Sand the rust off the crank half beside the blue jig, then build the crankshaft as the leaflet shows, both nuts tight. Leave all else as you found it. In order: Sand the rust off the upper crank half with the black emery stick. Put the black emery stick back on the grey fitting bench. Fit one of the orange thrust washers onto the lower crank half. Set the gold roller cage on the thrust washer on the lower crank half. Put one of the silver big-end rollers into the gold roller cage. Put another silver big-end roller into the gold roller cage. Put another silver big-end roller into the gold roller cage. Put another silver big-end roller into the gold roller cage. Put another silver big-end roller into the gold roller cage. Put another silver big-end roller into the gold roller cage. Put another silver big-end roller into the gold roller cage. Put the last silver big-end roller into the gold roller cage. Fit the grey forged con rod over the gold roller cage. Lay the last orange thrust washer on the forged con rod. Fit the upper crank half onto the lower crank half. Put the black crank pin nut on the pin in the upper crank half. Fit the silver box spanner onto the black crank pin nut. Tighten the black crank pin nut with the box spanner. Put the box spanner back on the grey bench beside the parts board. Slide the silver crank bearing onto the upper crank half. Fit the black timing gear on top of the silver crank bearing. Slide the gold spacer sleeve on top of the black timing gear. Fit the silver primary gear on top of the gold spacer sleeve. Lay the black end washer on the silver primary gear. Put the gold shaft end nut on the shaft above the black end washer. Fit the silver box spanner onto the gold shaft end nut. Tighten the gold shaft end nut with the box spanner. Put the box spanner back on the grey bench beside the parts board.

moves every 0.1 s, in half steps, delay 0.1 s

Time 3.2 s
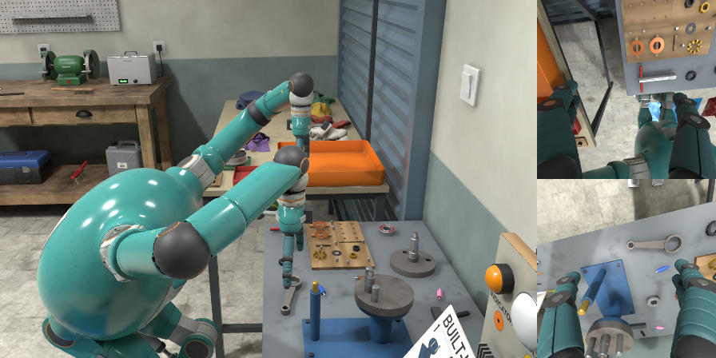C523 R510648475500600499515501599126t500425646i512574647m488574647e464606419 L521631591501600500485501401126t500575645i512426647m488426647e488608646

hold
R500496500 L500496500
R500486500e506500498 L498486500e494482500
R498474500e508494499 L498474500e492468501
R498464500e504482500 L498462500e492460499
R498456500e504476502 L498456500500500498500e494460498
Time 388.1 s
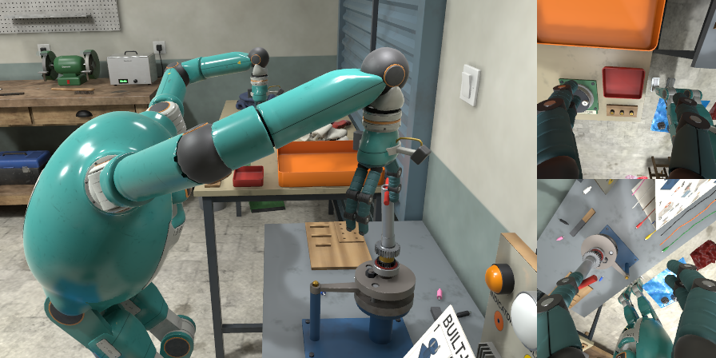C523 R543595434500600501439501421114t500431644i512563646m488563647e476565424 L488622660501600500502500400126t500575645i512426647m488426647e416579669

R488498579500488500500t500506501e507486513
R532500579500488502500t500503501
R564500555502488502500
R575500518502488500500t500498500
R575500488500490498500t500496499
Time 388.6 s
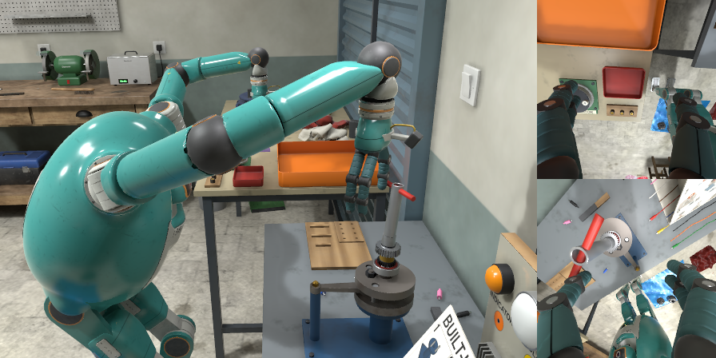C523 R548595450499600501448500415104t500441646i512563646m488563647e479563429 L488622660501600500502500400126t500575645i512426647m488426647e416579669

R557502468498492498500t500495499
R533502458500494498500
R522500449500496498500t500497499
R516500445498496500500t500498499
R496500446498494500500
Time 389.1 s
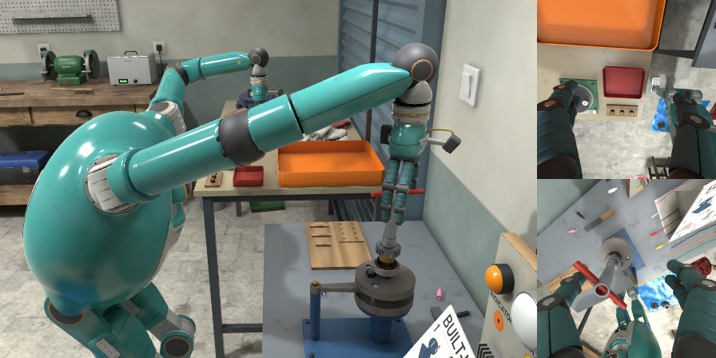C523 R559595441500600501455501411112t500434645i512563646m488563647e489565444 L488622660501600500502500400126t500575645i512426647m488426647e416579669

R472500444498494500500t500502501
R456500447500494500500t500505502
R444500472500494500500t500507502
R436500495500492500500t500509502
R438500523500490500500t500510502
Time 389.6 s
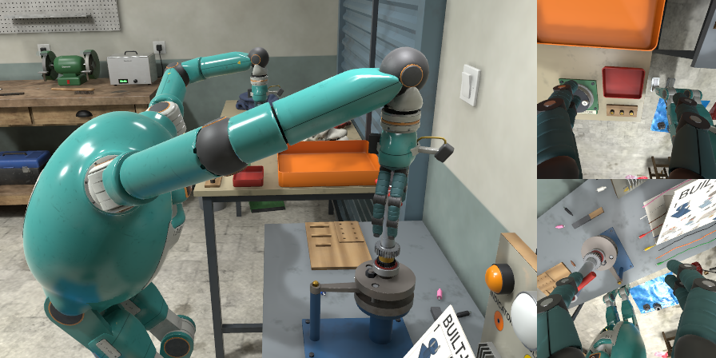C523 R550595431500600500461500408115t500431644i512563646m488563647e482565432 L488622660501600500502500400126t500575645i512426647m488426647e416579669

R452500557502488500500t500508502
R469498562502490502500t500505501
R487498535500496502500
Rt500499500
Rt500497500
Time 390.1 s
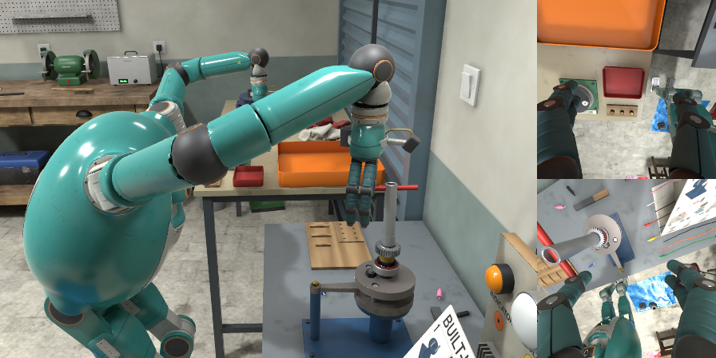C523 R541595441500600500467500406104t500442646i512563646m488563647e475565422 L488622660501600500502500400126t500575645i512426647m488426647e416579669

Rt500496500
R507500511500498500500t500502499i500494500m500495500
R531500542500494500500m500490500e527488538
R554500560500490500500i500494500m500495500
R565500541500490500500i500494501m500495500
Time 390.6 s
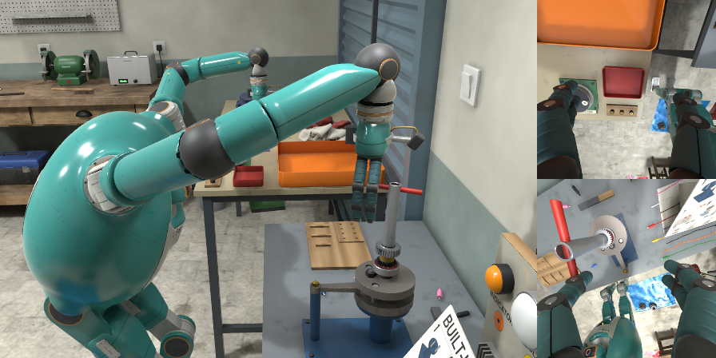C523 R546595446500600500470500405097t500444646i512558646m488557647e477564426 L488622659501600501502500400126t500575645i512426647m488426647e416579669

R565500513500492500500t500499500m500497500
R561500494500492498500t500499500i500497500
R546502481500494498500t500501500
R532502470498496498500t500507500i500494500m500494500
R518502473t500517500i500487500m500486500e530508580
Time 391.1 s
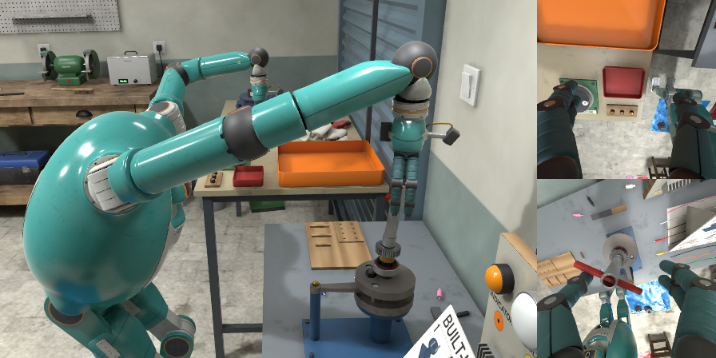C523 R560595447500600501477501403092t500444646i512553647m488553647e491565448 L488622660501600500502500400126t500575645i512426647m488426647e416579669

R507502484t500522499i500483500m500483500e519508562
Rt500498500i500504500m500505500e508504527
Rt500490499i500510500
R498500498500500500500t500484499
R500498500t500494499
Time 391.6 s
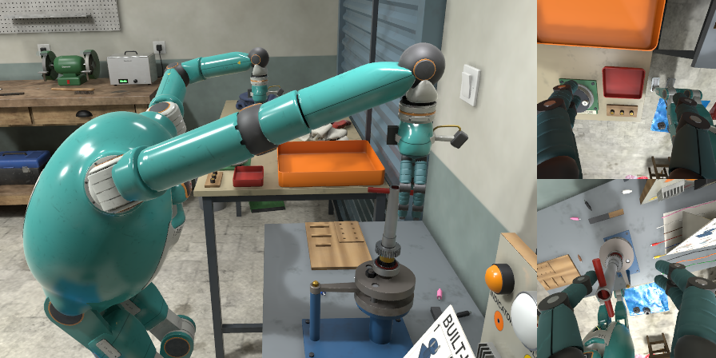C523 R562595444500600500478500403084t500448646i512550647m488550647e495566460 L488622660501600500502500400126t500575645i512426647m488426647e416579669

Rt500499500
hold
Rt500501501
R498500500t500501500e505502516
R496500500e508502531 B501500500
Re504500526 B502500500
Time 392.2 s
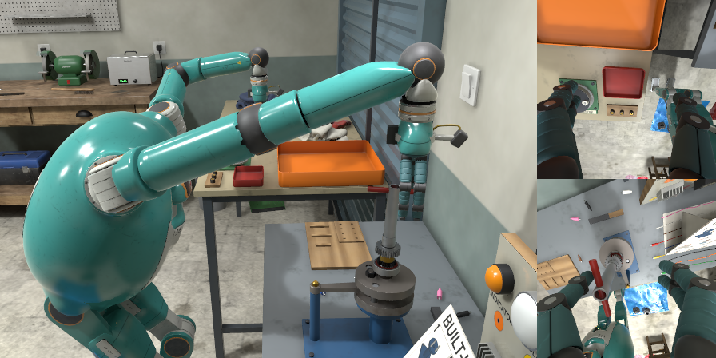C523 R562595444500600500478501402090t500445646i512552647m488553647e495566461 L488622660501600500502500400126t500575645i512426647m488426647e416579669

hold
R498500500 B501500500
hold
hold
R500500500
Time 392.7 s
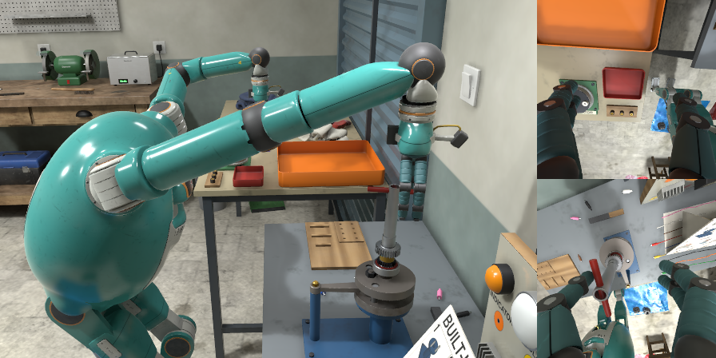C523 R562595444500600501478501402090t500446645i512552647m488553647e497566465 L489622660501600500502500400126t500575645i512426647m488426647e416579669

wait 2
R500500500
R502498500500502500500
R504496500500506500500
R504494500500512498500
R504492502500516498500e495496482
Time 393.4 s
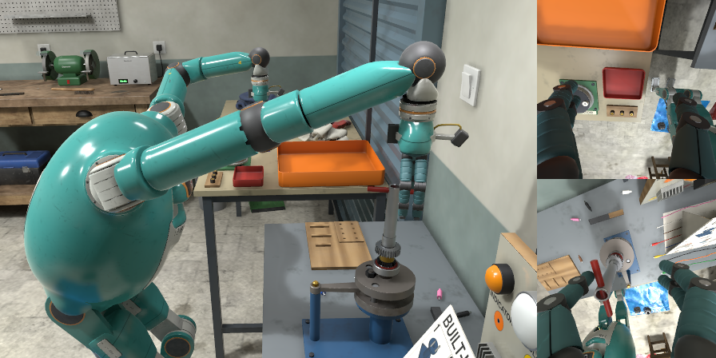C523 R562594445500600500476500403090t500446645i512552647m488553647e496566461 L489622660501600500502500400126t500575645i512426647m488426647e416579669

R504492506498520498500e488494469
R500496506500524498500e487492455
R494498506502524500500
R488502505500526500500
R485502509500524500500
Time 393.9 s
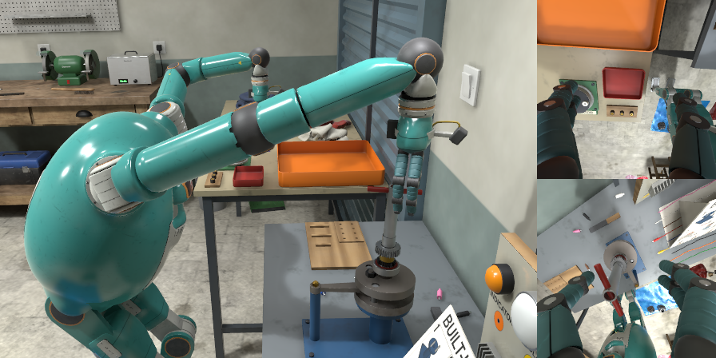C523 R562593446502600500458500409090t500446645i512552647m488553647e493564453 L489622660501600500502500400126t500575645i512426647m488426647e417579669

R481506509502522502500
R483508509502518502500
R486508505502514502500
R492504501502508502500
R496502502
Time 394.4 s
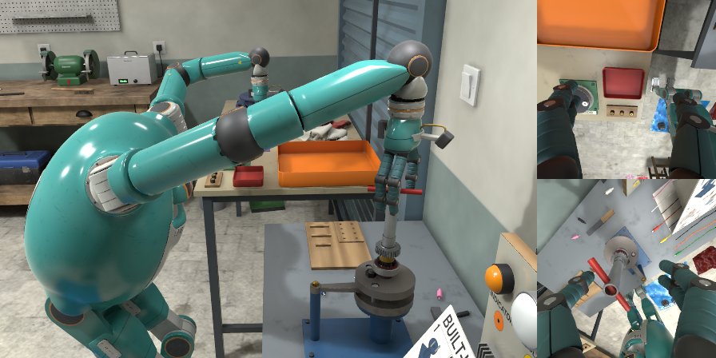C523 R558595448501600500441500419090t500446645i512552647m488553647e488564442 L489622660501600500502500400126t500575645i512426647m488426647e417579669

hold
R500500500
hold
R500500498
R505500490500502500500
R508500477500504500500
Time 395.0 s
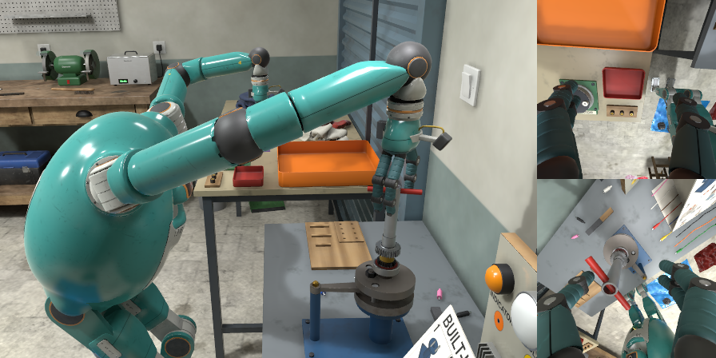C523 R557595448500600500440500420090t500446645i512552647m488553647e488564442 L489622660501600500502500400126t500575645i512426647m488426647e417579669

R501500460500504500500
R490500447500504500500
R464500443e463494437
R439500451500498500500e439490409
R427498481500490500500t500503501
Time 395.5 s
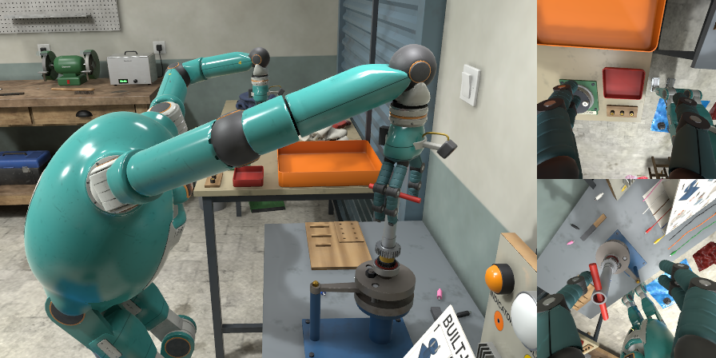C523 R555595438500600500438500421092t500443645i512552647m488553647e485564437 L489622660501600500502500400126t500575645i512426647m488426647e416579669

R427500517500480500500t500505501
R448500550500472502500t500508501
R479500571500468502500t500509501
R523498574500470500500
R555500564500474500500t500502500
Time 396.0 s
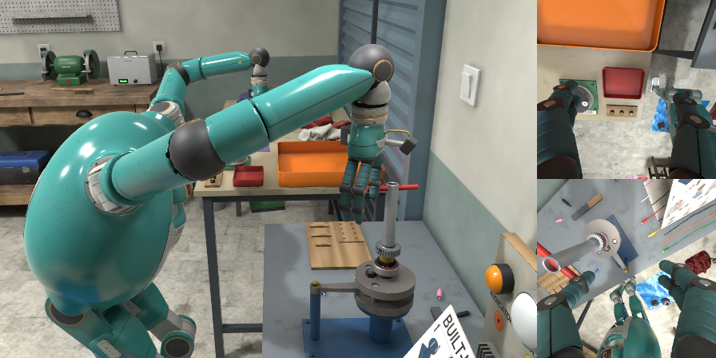C523 R541595443500600500454500411088t500448646i512552647m488553647e474563423 L489622659501600500502500400126t500575645i512426647m488426647e417579669

R569502539500480502500t500499500
R569502511500484500500t500497500
R555502494500490498500t500495500
R537500489500494498500t500495500
R519500489t500495500
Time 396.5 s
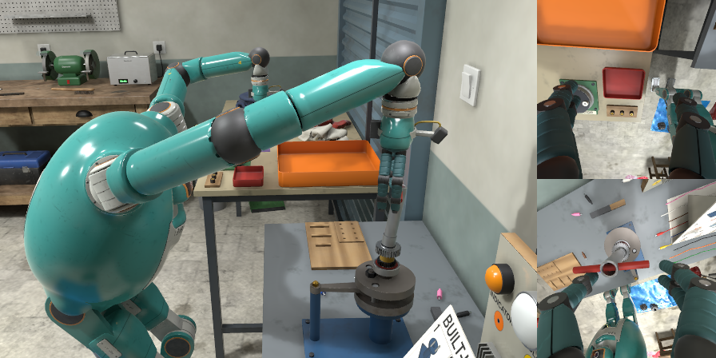C523 R557595451500600500470500405085t500450646i512552647m488553647e488563442 L489622660501600500502500400126t500575645i512426647m488426647e416579669

Rt500496499
R502500496t500497499
hold
hold
R502500506498488500500
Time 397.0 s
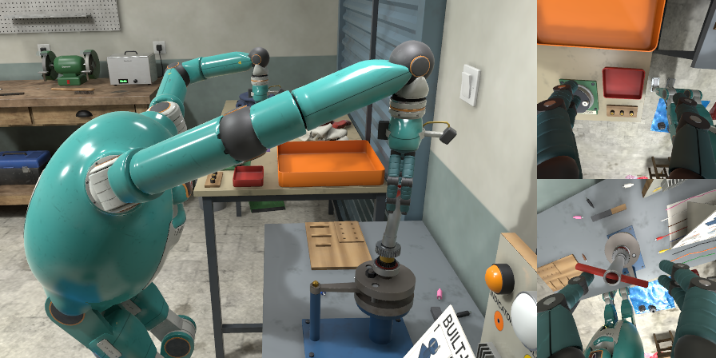C523 R559595450500600500472500404091t500445645i512552647m488553647e490564445 L489622660501600500502500400126t500575645i512426647m488426647e416579669

R503500510498476500500
R501500508500482500500
Rt500501500
hold
R500500500500500500500
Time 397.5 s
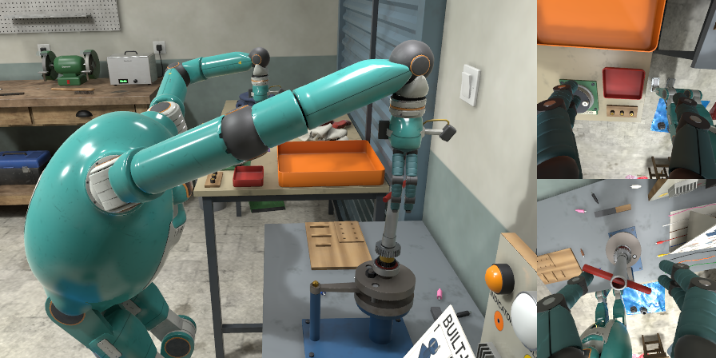C523 R560595452500600500483500401091t500444645i512552647m488553647e490564446 L489622660501600500502500400126t500575645i512426647m488426647e416579669

R500500500500496500500t500505501i500496500m500496500
R502500506500486500500t500513501i500489500m500488500
R501498510500474500500t500512500i500489500
R501498514500468500500t500506500i500496500m500496500
R501500512500468500500t500516498i500489499m500489499
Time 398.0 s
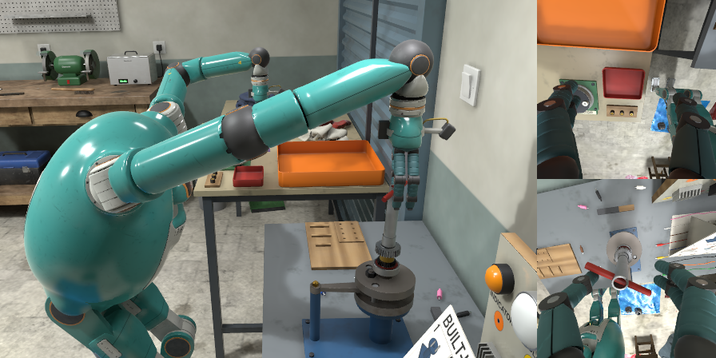C523 R560595453500600500494500400073t500454646i512544647m488545647e491564447 L489622660501600500502500400126t500575645i512426647m488426647e416579669

R501500508500480500500t500527495i500479497m500480497
Rt500530493i500476496m500476496
Rt500490501i500506501m500505501
Rt500478503m500514502
Rt500473504i500516502m500518502
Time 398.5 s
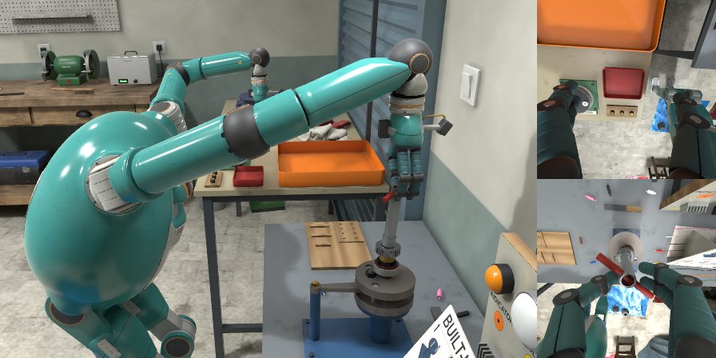C523 R560594455500600500509500400030t500479642i512525644m488527645e491564447 L489622660501600500502500400126t500575645i512426647m488426647e416579669

Rt500490501m500508500
Rt500499500m500502500
Rm500499500
R500500500500502500500
R498500500500514500500
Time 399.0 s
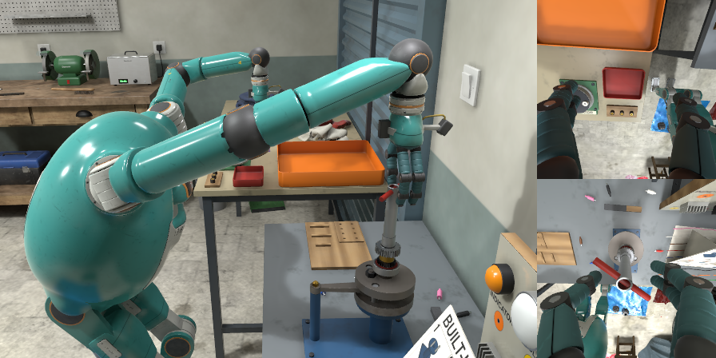C523 R560594454500600500509500400067t500457645i512541647m488542647e491564447 L489622660501600500502500400126t500575645i512426647m488426647e416579669

R494500500500530500500
R492500499500536500500
R492500497500540500500
R494500498500552500500
R496500498500566500500
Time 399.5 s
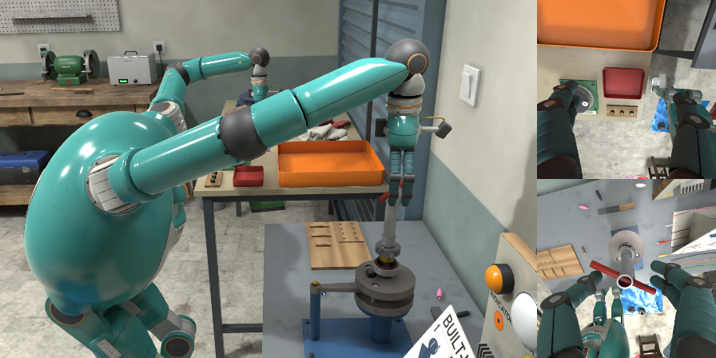C523 R558595454500600500483500401066t500457645i512541647m488541647e490564445 L489622660501600500502500400126t500575645i512426647m488426647e416579669

R498500496500574500500e496492498
R498500496500574500500t500501500
R498498496502574500500
R498500498502576500500
R496500498500576500500
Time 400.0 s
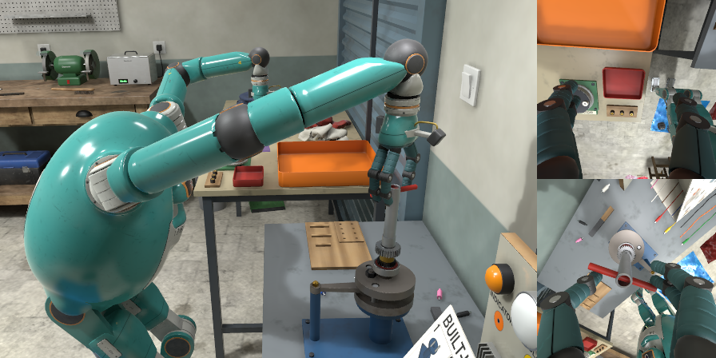C523 R558595454500600500426500432067t500457645i512541647m488542647e488562443 L489622660501600500502500400126t500575645i512426647m488426647e416579669

R496500498500574502500m500499500
R496500498500574502500
R498500498500576500500t500502500
R496500498500576500500
R496500500500576500500
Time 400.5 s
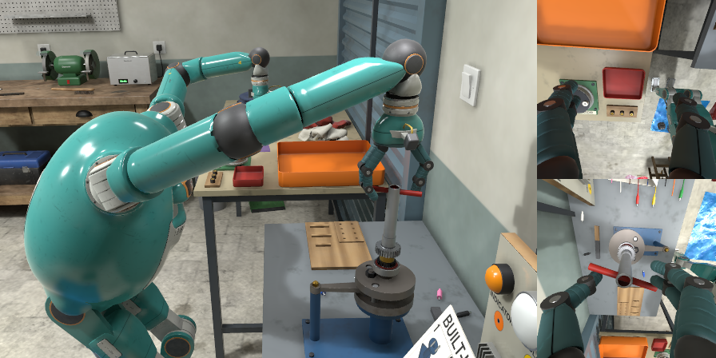C523 R557595453500600500400500495067t500457645i512541647m488542647e488562442 L489622660501600500502500400126t500575645i512426647m488426647e416579669

R496500500500576500500m500498499e494490498
R496500500502576500500
R496500500502576500500m500497499
R498500500500576502500m500497500
R498500502500578502500t500502500
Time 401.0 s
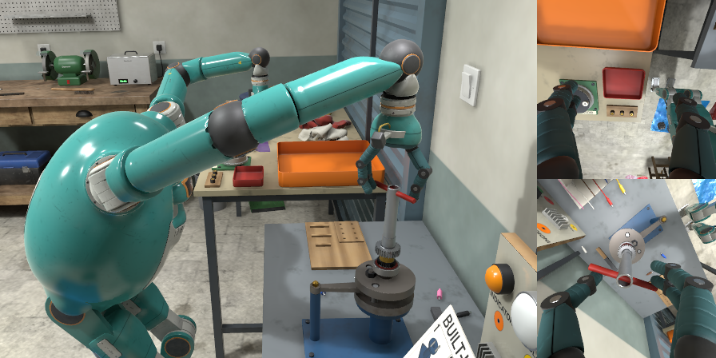C523 R556595454501600500420500560067t500458645i512541647m488542646e486560441 L489622660501600500502500400126t500575645i512426647m488426647e416579669

R496500502500576500500
R496500500502562500500m500496500
R498500500502548502500
R498500500500542502500m500495500
R498500502500540500500
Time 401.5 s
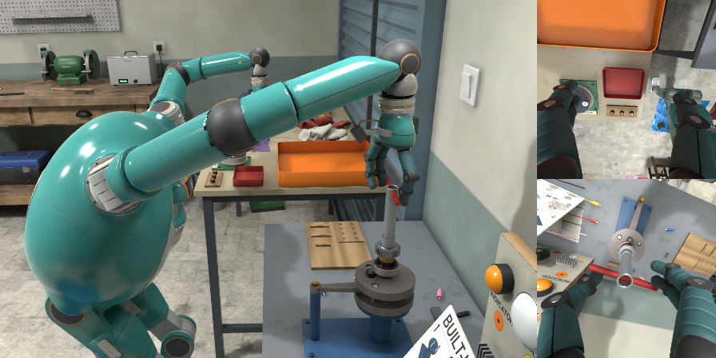C523 R556595454500600500467500594067t500458645i512541647m488543646e486560441 L489622660501600500502500400126t500575645i512426647m488426647e416579669

R498500500500540500500m500494500
R498500500502538500500
R500500500502526500500m500494500
R500500500500516500500
R498500500500510500500m500493500
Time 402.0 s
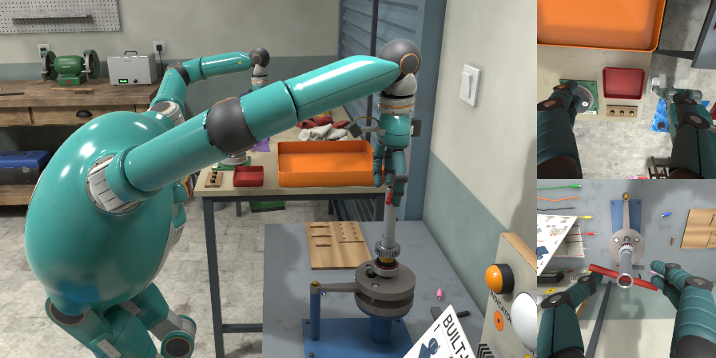C523 R555595455500600500496500600067t500458645i512541647m488543647e485559441 L489622660501600500502500400126t500575645i512426647m488426647e416579669

R498500500500508500500
R498500498502510500500m500492499
R500500498502512500500
hold
R498500500500500500500m500492499
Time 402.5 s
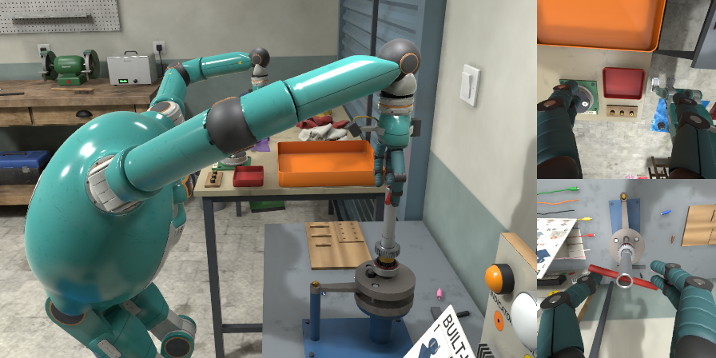C523 R555595455500600500499500600067t500457645i512541647m488543647e485559441 L489622660501600500502500400126t500575645i512426647m488426647e416579669

Rt500504500m500491499
hold
hold
hold
R500500500502520500500
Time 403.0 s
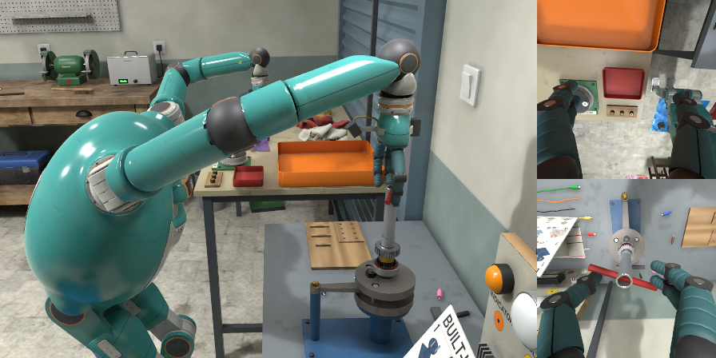C523 R555595455500600499497501600067t500457645i512541647m488541647e485559441 L489622660501600500502500400126t500575645i512426647m488426647e416579669

R500500500502534500500t500505500
R500500500500534500500
R500498500500498500500t500507500i500497500m500494499
Rt500512499i500493499m500490499
R498498500t500516498i500489499m500487499
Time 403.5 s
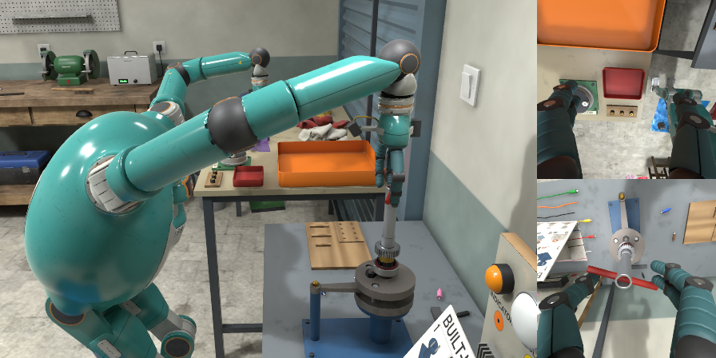C523 R556595455500600498499502600070t500455646i512540647m488544647e486559442 L489622660501600500502500400126t500575645i512426647m488426647e416579669

Rt500516498m500487499
Rm500486499
Ri500498500
R500498500502502500500t500508500i500505501m500491500
R500498500502494500500t500492502i500519502m500504501
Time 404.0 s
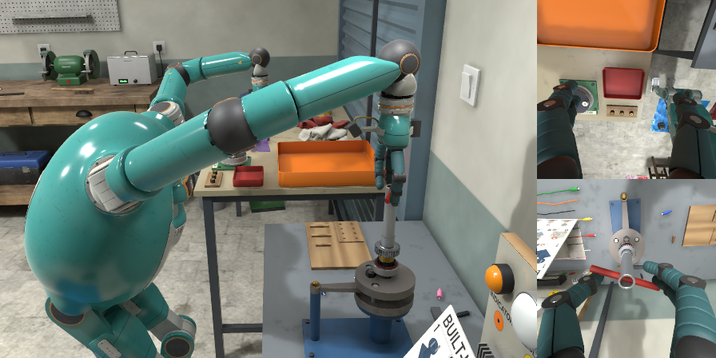C523 R555595455500600499499501600060t500459645i512530646m488544647e486559441 L489622660501600500502500400126t500575645i512426647m488426647e416579669

R498498500502488500500t500480501i500529501m500516500
R498498500502484498500t500477499i500527500m500519499
R500500500502490500500t500479498
R500500500502496500500t500490498m500507499
R500502500t500497500
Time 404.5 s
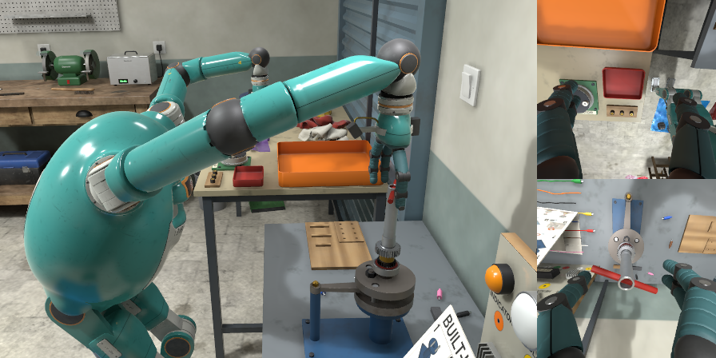C523 R555595455500600500488500599105t500438646i512560647m488561647e486560441 L489622660501600500502500400126t500575645i512426647m488426647e416579669

Rt500502500
hold
hold
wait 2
R502500500500508500500
R502498500500516500500
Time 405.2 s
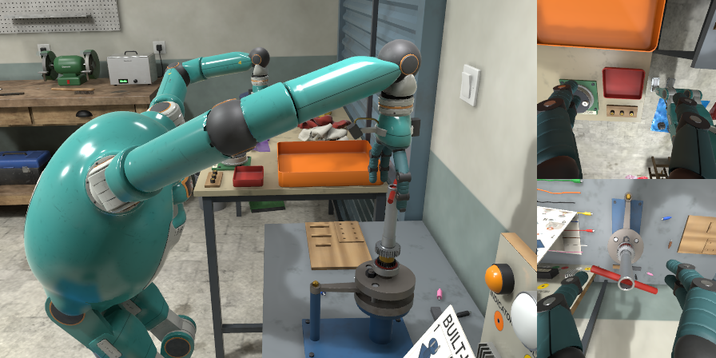C523 R555595455500600501487499599108t500437645i512562647m488563647e486560441 L489622660501600500502500400126t500575645i512426647m488426647e416579669

R502498498500524500500
R504498498500530500500
R504498500500532500500
R504498500500532500500
R504498498500532500500
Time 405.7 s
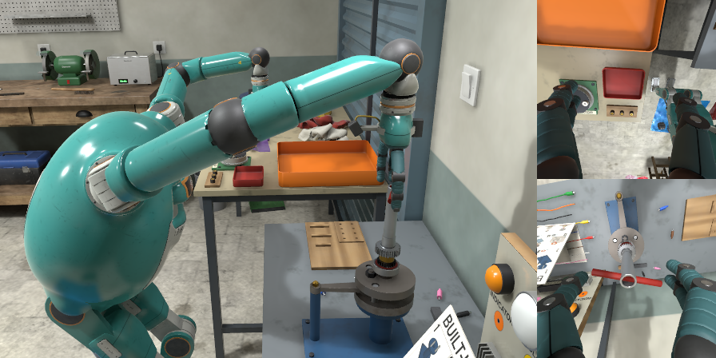C523 R556594455500600501510499599108t500437645i512562647m488563647e486560442 L489622660501600500502500400126t500575645i512426647m488426647e416579669

R502498498500532502500
R502498498500532502500
R504500498500532500500
R504500500500528500500
R502498500500520500500
